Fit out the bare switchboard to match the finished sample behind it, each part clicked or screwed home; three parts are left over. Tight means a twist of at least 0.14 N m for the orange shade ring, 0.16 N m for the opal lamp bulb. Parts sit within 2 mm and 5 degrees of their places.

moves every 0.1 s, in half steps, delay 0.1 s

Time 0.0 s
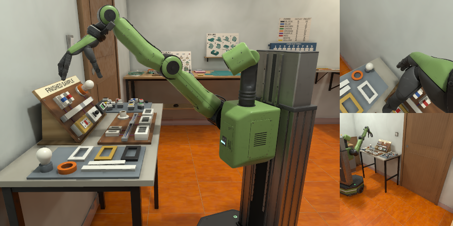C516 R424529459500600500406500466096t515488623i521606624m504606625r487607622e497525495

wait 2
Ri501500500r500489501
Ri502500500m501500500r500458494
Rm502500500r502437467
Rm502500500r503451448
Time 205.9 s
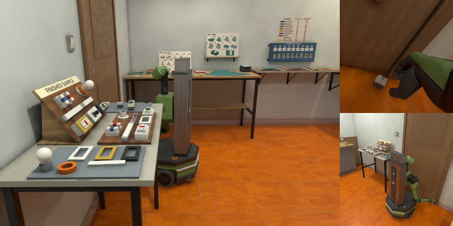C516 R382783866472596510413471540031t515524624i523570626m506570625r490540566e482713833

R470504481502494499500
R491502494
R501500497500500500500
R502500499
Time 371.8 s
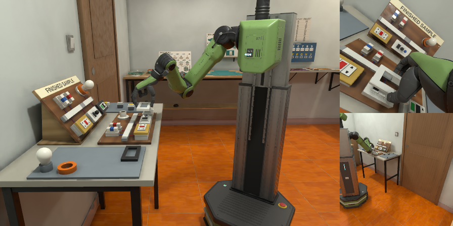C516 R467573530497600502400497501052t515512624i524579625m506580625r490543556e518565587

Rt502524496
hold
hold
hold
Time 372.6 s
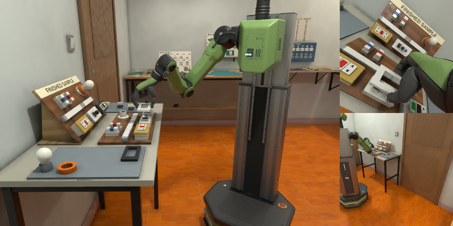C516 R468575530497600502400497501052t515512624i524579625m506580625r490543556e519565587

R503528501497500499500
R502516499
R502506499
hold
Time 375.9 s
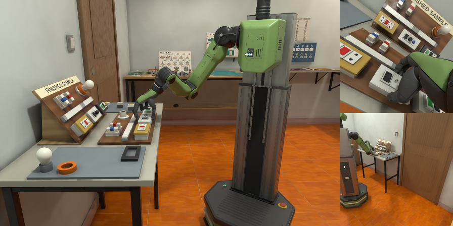C516 R468589530500600498400500502051t515512624i525579625m506579625r490543556e524569591

R499494498
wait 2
R501498497t502526495i498487498m500489497
R501500497t500501500i500499500m500499500
Rt500499500i500501500m500501500
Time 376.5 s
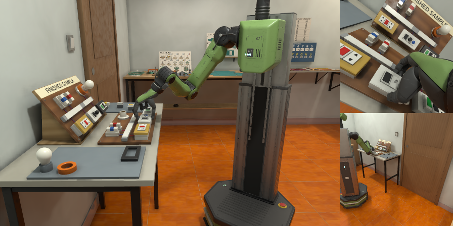C516 R468588530500600499400500502052t515512624i525578625m507579625r490543556e524569591

R502492499t500498500i500503500m500503500
R502468499503500501500t500498500i500504500m500504500
R498442501504502502500t500493499i500507500m500508500r500499502
R490430510502510503500t500494500i500507500r500498506
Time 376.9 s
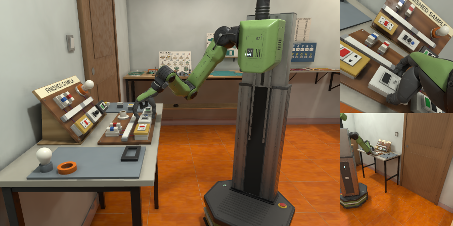C516 R468585530500600499400500502058t515509624i524582625m507582625r490543556e523568590

R477434523501520504500t500498500i499503500m500503500r500497507
R456458545502532506500r500498506
R442484561500542507500t500503500r500499504
R447496558497540507500
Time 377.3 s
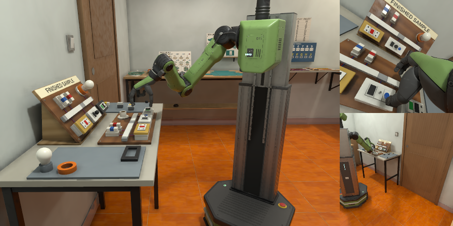C516 R463573535496600501401496516069t515504624i524587626m507588625r490540563e515562589

R462500543497530507500
R480500524499516503500
hold
hold
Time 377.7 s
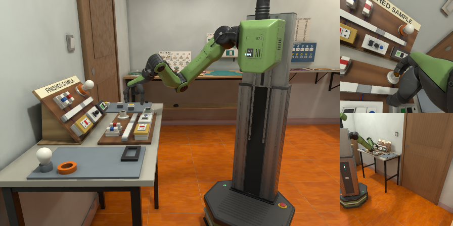C516 R454572544493600501408493538067t515506624i524587626m507588625r490540566e511558594

hold
B502500504
B510500515
B520500530
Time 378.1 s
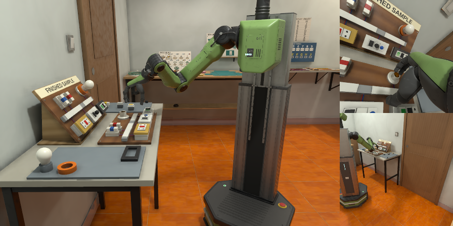C516 R454572542492600501407493537067t515506624i524587626m507588625r490540566e511558593

B529501540
B537501547
R501500497 B541501554
B543501560
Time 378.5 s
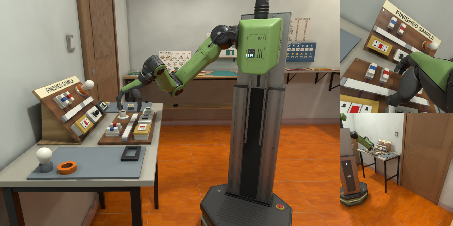C516 R454572505492600500403493522067t515506624i524587626m507588625r490540566e503558568

B542501561
B538501556
B532500548
B524500535
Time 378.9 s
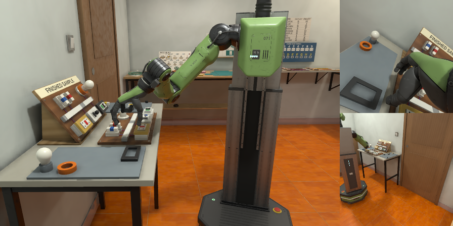C516 R461572460493600499400493503067t515506624i524587626m507588625r490540566e497558531

B513499521
R501498504
R500498507498500501500
hold
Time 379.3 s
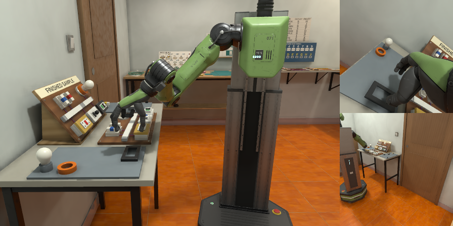C516 R463572449493600498400493499067t515506624i524587626m507588625r490540566e497558517

hold
hold
hold
hold
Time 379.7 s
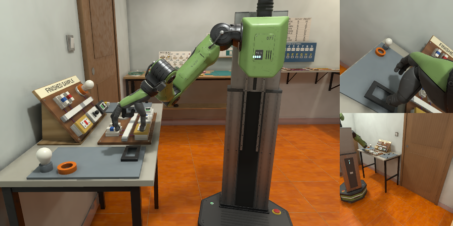C516 R464572448492600498400492498067t515506624i524587626m507588625r490540566e497558517

hold
hold
R499528506505504494500 B500500500
R496556512510510490500
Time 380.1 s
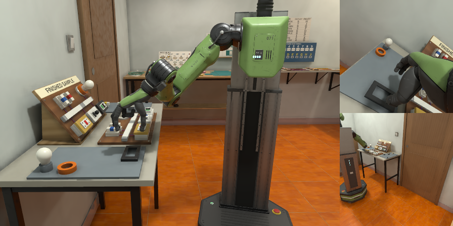C516 R464573449493600498400493499067t515506624i524587626m507588625r490540566e497558517

R498570511508508490500
R498572508503502493500
R501564504
R502554503496498498500
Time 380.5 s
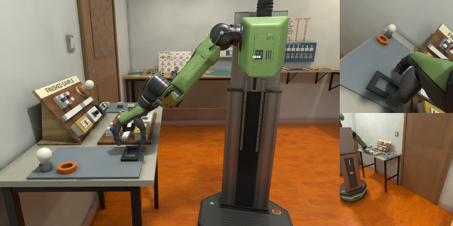C516 R464588451499600503400499503067t515506624i524587626m507588625r490540566e500561519

R501540502496496501500
R500528500
hold
R502504499500500500500
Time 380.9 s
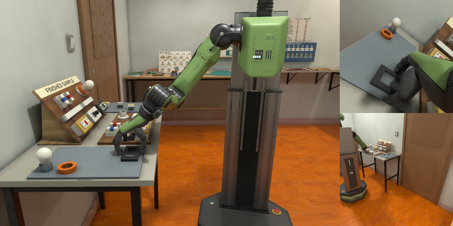C516 R464596451500600501400500501066t515506624i524587625m507588625r490540566e502564522

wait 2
Rt500506500i500492500m500492500
Ri500490500m500489500
Rt500505500i500495500m500494500
Rt500505500i500495500m500495500
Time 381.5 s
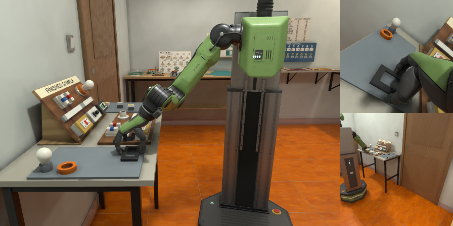C516 R463595451499600501400499501057t515510624i524583626m507581625r490540566e502564523

Rt500500501i500495500m500501500
hold
Rt501507500i500497500m500496500
Rt502525496i499489499m499487498r500501498
Rt504541489i498480497m499480495r500500497
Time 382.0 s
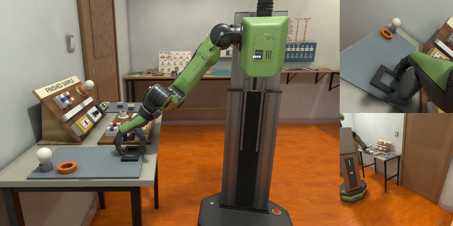C516 R464595451500600501400500501055t514511625i524581626m507582625r490540566e502564522

Rt505545485i498477495m499478493r500500497
R498488501501498502500t504542487i498476495m499477493r500500497
R499460498501498504500t504537489i498478496m499479494r500500497
R498432497498498508500t503532492i499482497m500482495r500500497
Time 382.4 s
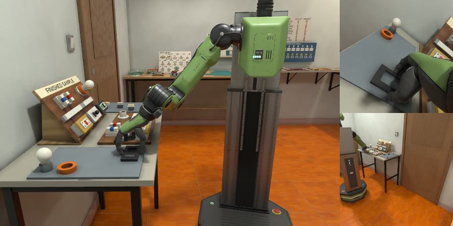C516 R464595451499600501400499500051t515514624i524581626m506581625r490540562e502564522

R499420496498498508500t502524495i499487498m500487497r500501497
R509420484497492507500t501515498i499491499m500491498r500501497
R522430468497482502500t500506500i499496500m500495500r500501497
R533450456499474498500i500496500
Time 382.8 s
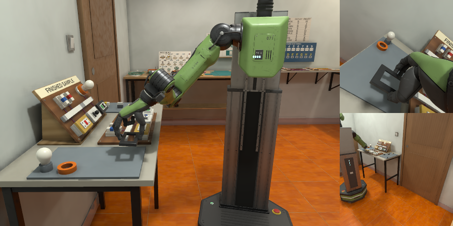C516 R464579449494600499400494497053t515513624i524580625m506580625r490541558e498560520

R537476451499472496500t500512499i500494499m500494499r500502499
R530494462499478496500t501520497i500491499m500491498r500501501
R515500483501490497500t502531494i499486498m500486496
Rt503535492i498484498m499484496
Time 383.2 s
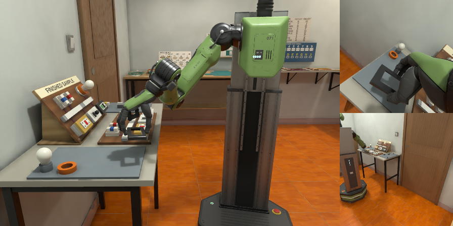C516 R471572440496600498402495479053t515511625i524580625m506580626r490543556e501561512

Rt502533493r500500499
Rt502531493i499485498m499485496
Rt502528495i499486498m500486497 B500500496
Rt502526495i499487498m500487497 B500500483
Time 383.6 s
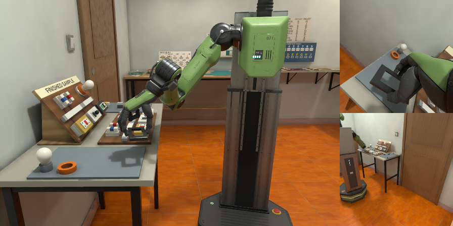C516 R471572440496600498403496478052t515513624i523580626m506580626r490543556e502561511

Rt501523496i499489498m500488497 B500500465
R498500504t501521497i499490499m500490498 B500500450
Rt501520497 B500500440
Rt501519497i499491499m500491498 B500500435
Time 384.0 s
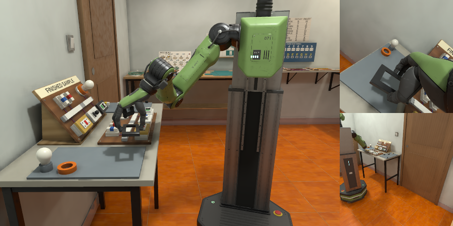C516 R463572452496600498401496487053t515512624i524580625m506580626r490543556e499561521

R500500500t501520497m500490498 B500500437
Rt501522497i499489499 B500500445
R500500500500500500500t501524496i499488498m500488497 B500500457
Rt501525496 B500500473
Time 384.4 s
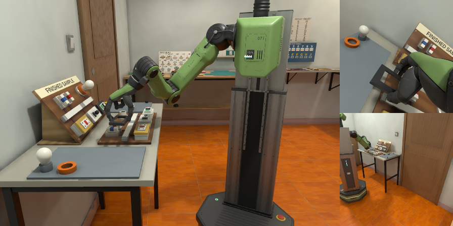C516 R449572479496600499400496506053t515512624i523580626m507580626r490543556e498561540

R502498499 B499500488
R502498496m499488497 B493500490
B484500478
R502498506 B475501461
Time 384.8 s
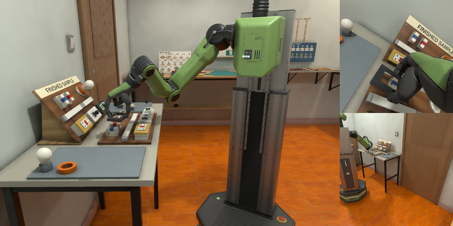C516 R446573489496600499401496512052t514512624i523580625m507580626r490543556e499561547

B467502447
R502498506 B460502438
B456503434
B454503429
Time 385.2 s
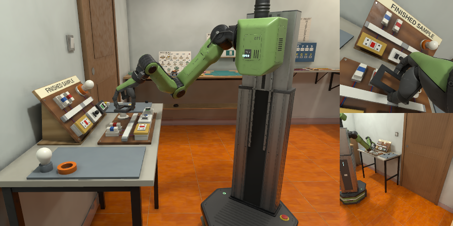C516 R448573524496600500404496526052t514512624i523580625m506580625r490543556e508561573

B454503430
B457503434
B462502440
B468502452
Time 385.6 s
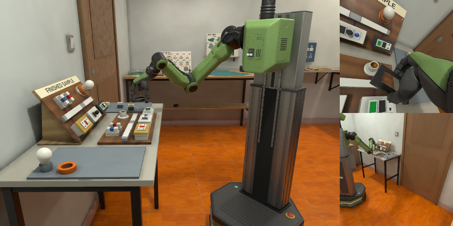C516 R460572573496600501411496546052t514512624i523580625m506580625r490543556e530561608

B476501465
B486501479
R498500497
R497502495
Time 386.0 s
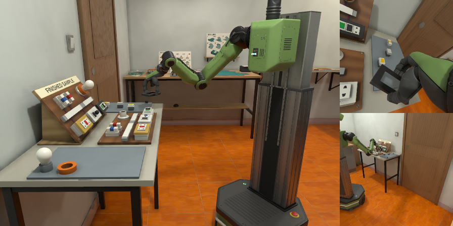C516 R471572597496600501417496556052t514512624i523580625m506580625r490543556e544561624

hold
hold
hold
R497498471499486498500
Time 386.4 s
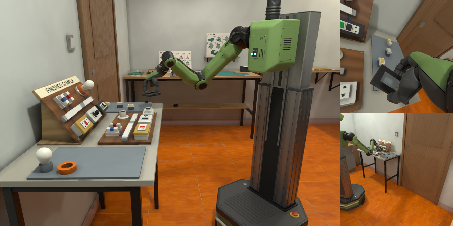C516 R471572597496600501417496556052t514512624i523580625m506580625r490543556e544561624

R492500435498468497500
R490500410499456496500
R492500399501448497500
R492502396503446498500
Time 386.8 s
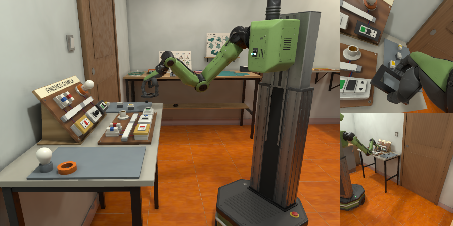C516 R470572585498600500407498538052t514512624i523580625m506580625r490543556e543563616

R495510404503450498500
R497528432503464501500
R498542462501480502500
R500532486500492500500
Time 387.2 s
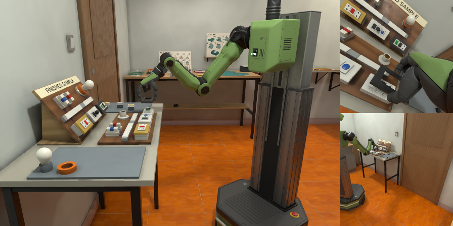C516 R468575566499600502400499503052t514512624i523580625m506580625r490543556e544566602

R501512494
hold
hold
R502510499498500501500
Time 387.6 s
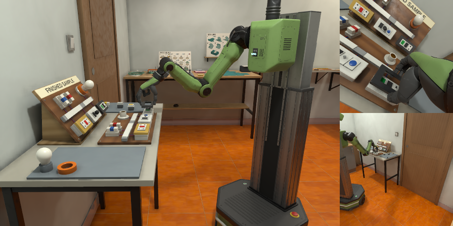C516 R468579565499600502400499499052t514512624i523580625m506580625r490543556e546567601

R501522497
R499526498
R500522500499500498500
R500516500
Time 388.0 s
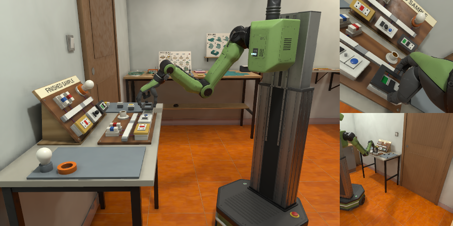C516 R468583564499600501400499499052t514512624i523580625m506580625r490543556e548568602

R501512502
R501508502
R500506500
R498508501
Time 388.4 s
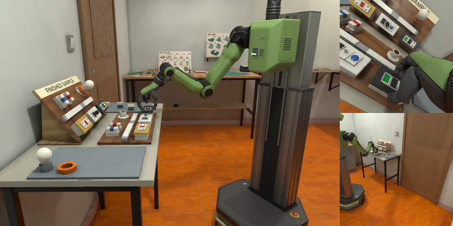C516 R468586564500600501400500499052t514512624i523580625m506580625r490543556e549569602

R500508500
R500508500t502527495m500488497
Rt502528495i500488499m500487497
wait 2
R500500500t502527495
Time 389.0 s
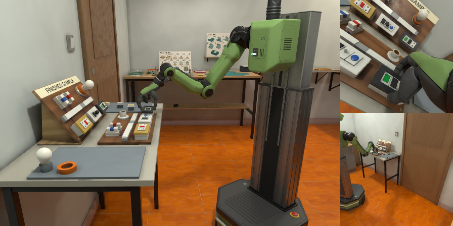C516 R468586564499600501400499499052t514512624i524579625m506579625r490543556e549569602

R500494500
hold
Rt502526495i499489498m499488497
R502502499
